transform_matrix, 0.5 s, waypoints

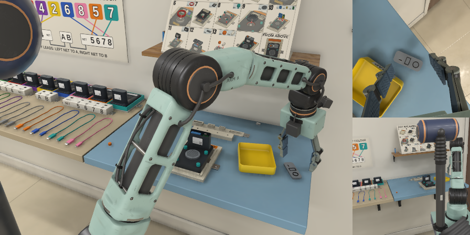R 611 -157 66, 25 -3 -97, -17 -98 -1, 80. Base. Camera -148 -317 578, 68 56 -48, 63 -77 -1
matrix: 0.952 -0.173 0.254 0.611 -0.171 -0.985 -0.031 -0.157 0.255 -0.014 -0.967 0.066; gripper: 0.080
base: 0.000 0.000 0.000

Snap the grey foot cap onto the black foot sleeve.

matrix: 0.883 0.465 0.064 0.611 0.463 -0.885 0.045 -0.155 0.077 -0.010 -0.997 0.063
